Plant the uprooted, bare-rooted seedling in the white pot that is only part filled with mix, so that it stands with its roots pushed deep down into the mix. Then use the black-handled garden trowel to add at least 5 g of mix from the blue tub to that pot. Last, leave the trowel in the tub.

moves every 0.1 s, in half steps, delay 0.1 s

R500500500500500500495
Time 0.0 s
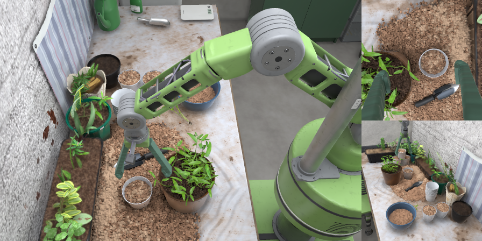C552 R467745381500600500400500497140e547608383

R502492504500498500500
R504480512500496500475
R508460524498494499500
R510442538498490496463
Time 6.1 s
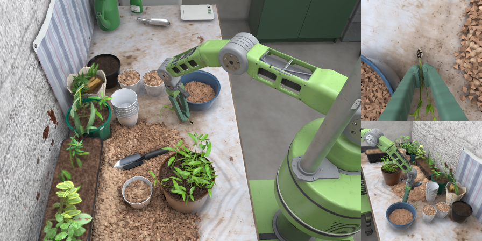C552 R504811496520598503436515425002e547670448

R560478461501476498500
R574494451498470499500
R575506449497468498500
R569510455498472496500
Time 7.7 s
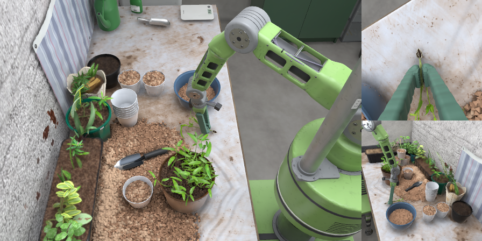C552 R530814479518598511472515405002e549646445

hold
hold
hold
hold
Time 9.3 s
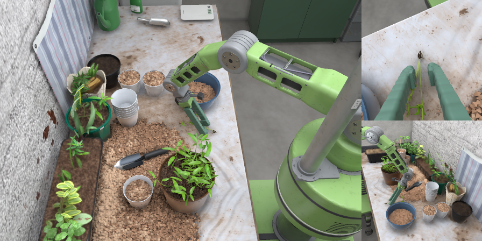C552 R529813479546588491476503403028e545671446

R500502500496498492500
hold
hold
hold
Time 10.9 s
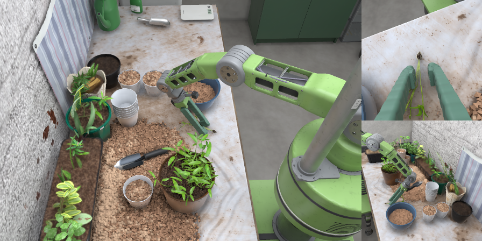C552 R529813479552584488477500403028e545682446

hold
hold
hold
hold
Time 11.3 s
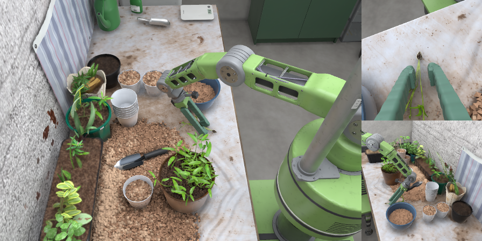C552 R529813479552584488477500403028e545682446

hold
hold
R499502504498506499500
R497502508498512496500
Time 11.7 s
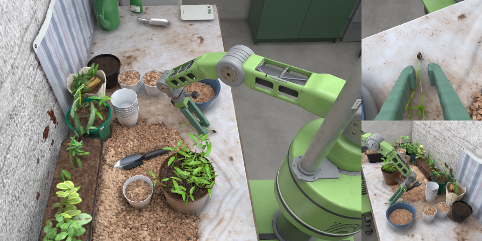C552 R529813479552584488477500403028e545682446

R497504508499514494500
R498502506501512496500
R499502504499508497500
hold
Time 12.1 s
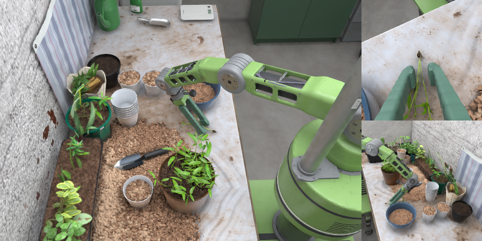C552 R528814480554583482468500405028e548692447

hold
R500502500502500501472
hold
hold
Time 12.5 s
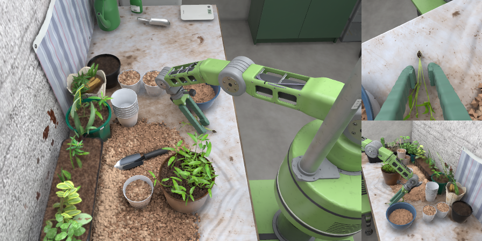C552 R528814481553582481466500406028e548694447

hold
hold
R502502501
hold
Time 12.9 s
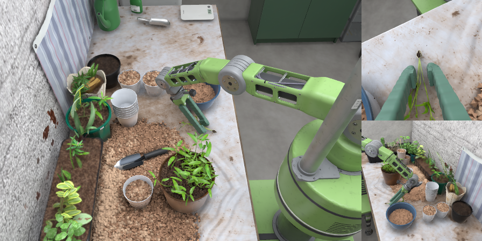C552 R528814481553583481466500406019e548693447

hold
hold
hold
hold
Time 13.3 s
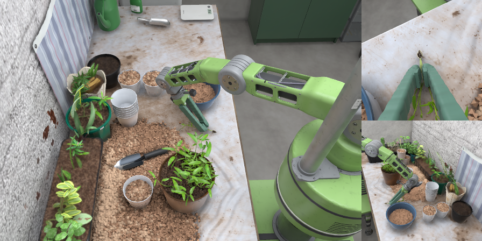C552 R528814481553583481466500406002e548693447

hold
hold
hold
hold
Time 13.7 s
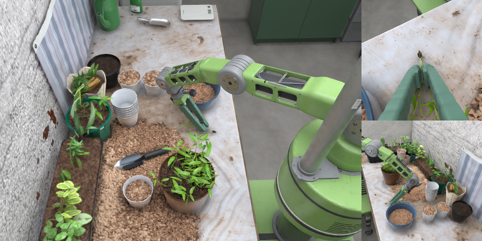C552 R528814481553583481466500406002e548693447

hold
hold
hold
hold
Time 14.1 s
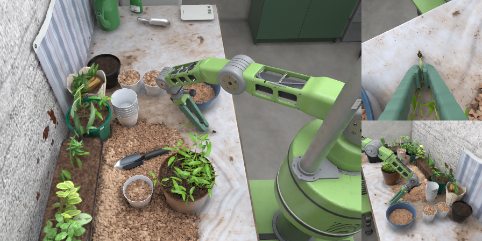C552 R528814481553583481466500406002e548693447

hold
hold
hold
hold
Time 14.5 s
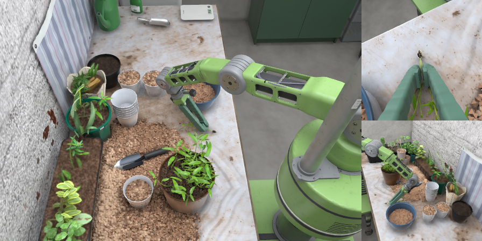C552 R528814481553583481466500406002e548693447

hold
hold
hold
R500488500498496503500
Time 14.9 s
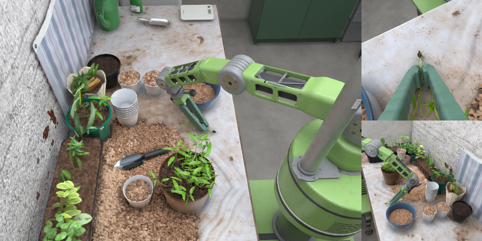C552 R528814481553583481466500406002e548693447

R500474500497494505500
R494452498493490510500
R489440491490486515500
R474442478489482519500
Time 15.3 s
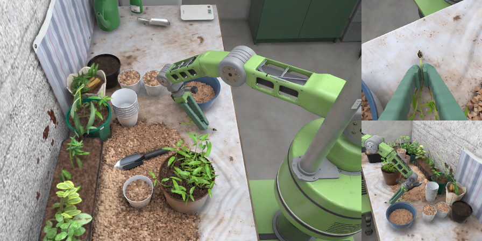C552 R528808481551584481471496404002e547681448

R457456464487480520500
R445466453485478522500
R440474450484478523500
R439474447483476525500
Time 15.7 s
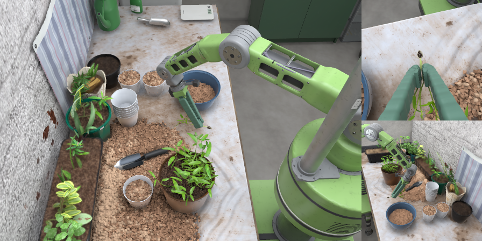C552 R519798473540590481488485402002e546661446

R438474446483476525500
R438474446483478525500
R439474447483478525500
R438474449484476528500
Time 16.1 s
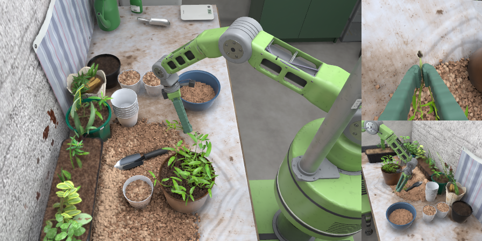C552 R504792460525594476513472405002e544650440

R438474446484476528500
R438474446483478525500
R439474447483478525500
R439474447483476525500
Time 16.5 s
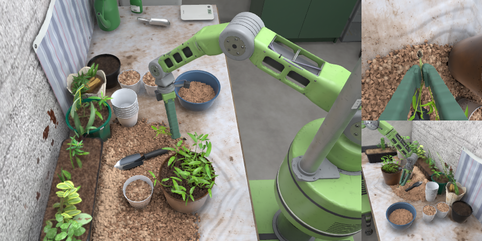C552 R492786450513594470533467412002e543645437

R439474447483476525500
R438474446485478526500
R439476444485478526500
R444474443485476526500
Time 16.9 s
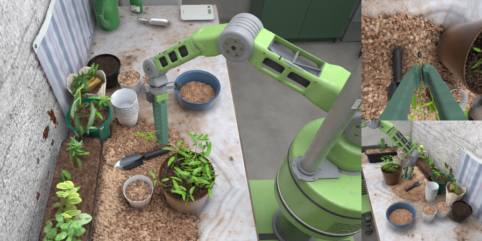C552 R476780436501591460557466425002e541644433

R448474441483476525500
R456474437482478527500
R462476431482478527500
R470476427483476525500
